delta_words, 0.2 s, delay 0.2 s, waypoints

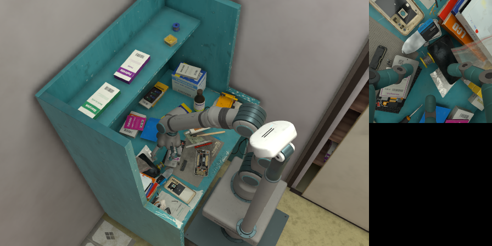R -122 1563 827, -28 95 -15, -91 -21 35, 70, tips 0 -45 179, 39 22 179, -38 22 179. Camera 1677, -1 84 54, 100 1 0

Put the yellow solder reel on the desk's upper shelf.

R left 9 down 28 near 15 tipnear 2 cw 2 tipleft 1 open 1t500500500i500500500m501500499
